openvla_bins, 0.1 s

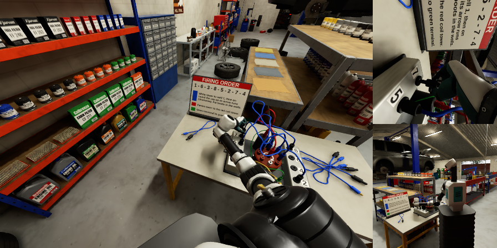R 370 42 836, 74 58 34, 21 -68 71, 7, tips 15 32 123, 16 62 125, 7 45 63, -10 42 56, -22 42 51. Base. Head -30 42. Camera 725, 0 -74 -67

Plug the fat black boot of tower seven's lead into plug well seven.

128 129 129 128 128 128 0 128 128 128 128 128 128 128 128 128 128 128 128 128 128 128 128 128 128 128 128
